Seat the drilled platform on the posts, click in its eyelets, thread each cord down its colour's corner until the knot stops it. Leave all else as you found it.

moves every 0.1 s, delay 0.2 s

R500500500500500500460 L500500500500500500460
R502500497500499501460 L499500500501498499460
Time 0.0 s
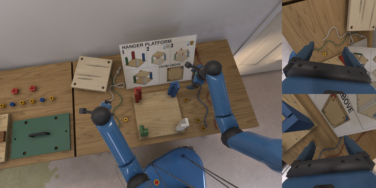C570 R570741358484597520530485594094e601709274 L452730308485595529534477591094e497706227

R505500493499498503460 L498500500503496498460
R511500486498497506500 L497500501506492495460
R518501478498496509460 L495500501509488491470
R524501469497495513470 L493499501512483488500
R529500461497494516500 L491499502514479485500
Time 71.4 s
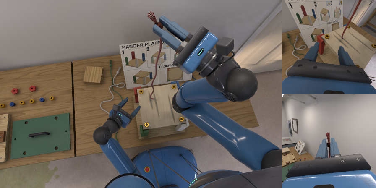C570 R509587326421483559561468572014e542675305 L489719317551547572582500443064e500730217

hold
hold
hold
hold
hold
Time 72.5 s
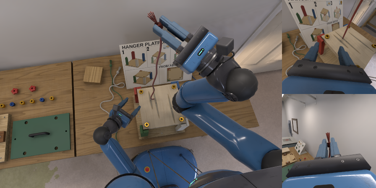C570 R509587326421483559561468572014e542675305 L489719317551547572582500443064e500730217

R504499493
R503499494
R502500495
hold
hold
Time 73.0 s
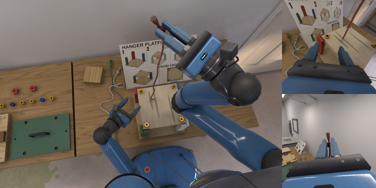C570 R511587323421483559561468572014e541674305 L489719317551547572582500443064e500730217

hold
hold
R501499500
hold
hold
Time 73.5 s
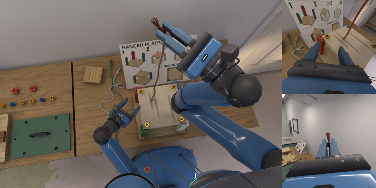C570 R511587323421483559561468572014e541674305 L489719317551547572582500443064e500730217

hold
L505501501
L512501502
L523502504499500500500
L531504506
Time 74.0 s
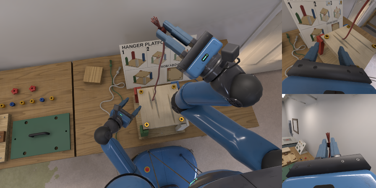C570 R511587323421483559561468572014e541674305 L490719317551547572582500443064e500730217

L537504508499500500500
L539504510500500500492
L535503512
L527501513501500500500
L517500512
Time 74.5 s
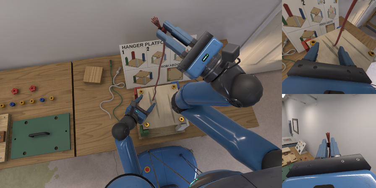C570 R511587323421483559561468572014e541674305 L510721322551548572582499443064e498729211

L509500509501500500500
L504499504
hold
R500500499
L500500500
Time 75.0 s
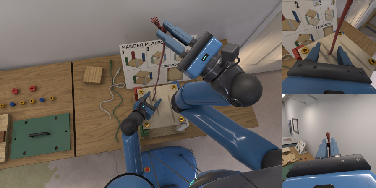C570 R511587323421483559561468572014e541674305 L516721326550547572582500443056e495730213

hold
hold
hold
L500501499501496499480
L499501498501492499500
L498499497502488498500
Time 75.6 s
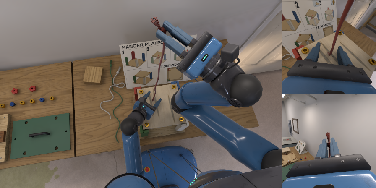C570 R511587323421483559561468572014e541674305 L516721326550547573582500443056e495730213

L498498496504485498500
L498498496504488498500
L498497496504492499500
L499498498
hold
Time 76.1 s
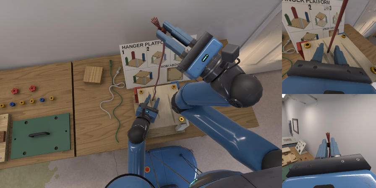C570 R511587323421483559561468572014e541674305 L515721325534541584593499462036e493728202

hold
L500500500500500500464
hold
hold
hold
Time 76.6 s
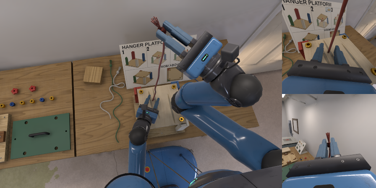C570 R511587323421483559561468572014e541674305 L515721324533540586593500464036e492727200

hold
hold
hold
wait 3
R498499501 L500496500499501500500
R496498503 L499492501498502501500
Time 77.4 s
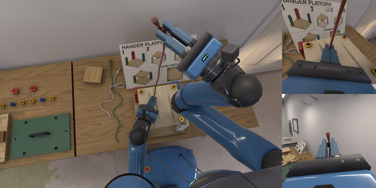C570 R511587323421483559561468572014e541674305 L515721324533540586593500464005e492727200

R493497507 L494489506496504503500
R489497510499500501500 L487489511492505505500
R486496513 L479493516488507506500
R484496514 L474498519485509508500
R483495514 L473499518484510508500
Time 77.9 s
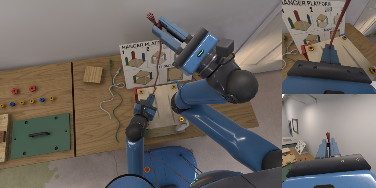C570 R508586325421483559562469573014e541674304 L512716327535547581591502459005e494730211

R483495514500500501500 L476499514485510507500
R485496512 L484500508490507505500
R487497509 L493502503495504503500
R491500506500500501500 L499504500498502501500
R495503503 L501505500
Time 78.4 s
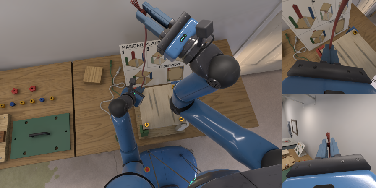C570 R498584334422483559562470573014e540674304 L500716335540570559583500444005e489729243

R497506502 L502506502
R499507502 L502508503
R500508501 L502509503
R500507500 L502508502
R500504499 L501506501
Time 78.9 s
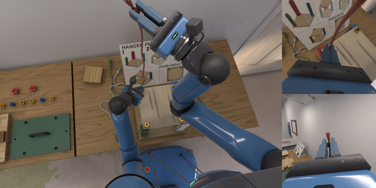C570 R495586336422482559562471573014e540676302 L500719336540571557582500442005e489729243

R500502499 L501504501500500500539
hold
hold
R501500500 L500500500
hold
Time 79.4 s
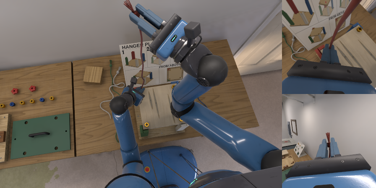C570 R495588336422482559562471573014e541679302 L500722337540572557582500442005e490730242

hold
hold
hold
hold
hold
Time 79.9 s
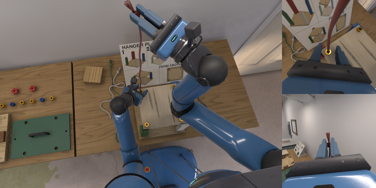C570 R496588336422482559562471573014e541679302 L500722337540572557582500442044e490730242

hold
hold
hold
L500493499508500495500
L500486499516500490500
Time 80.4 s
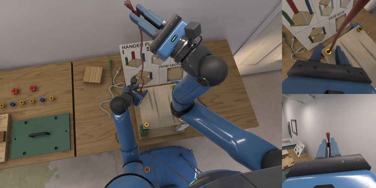C570 R495588336422482559562471573014e541679302 L500722337540572557582500442044e490730242

L499483498518500488500
L499483498517499488460
L499489499511499492460
L499496500504499497460
L500500501501500500464
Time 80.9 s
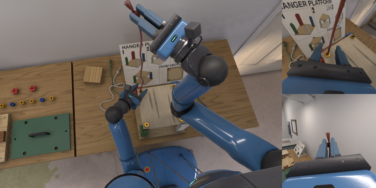C570 R495588336422482559562471573014e541679302 L500716336550548572582500443044e492731230

L501500500500500500500
hold
R500501499 L500501500
R500507498499499499500 L502506502
R500514499 L504512505
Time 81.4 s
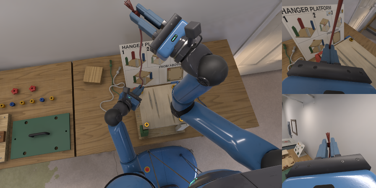C570 R496588336422482559562471573014e541679302 L500715336551544574582500443005e493731228

R500515500 L504514506
R500512501 L504513505500500500527
R500506500 L502508503
hold
hold
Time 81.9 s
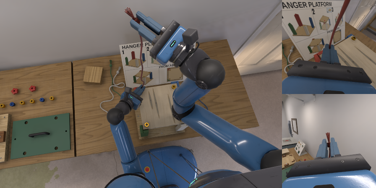C570 R495595336421483559561471574014e543684300 L502721339551544574582500443005e493731227

hold
hold
L501497500
L501482500
L500467500500501500500
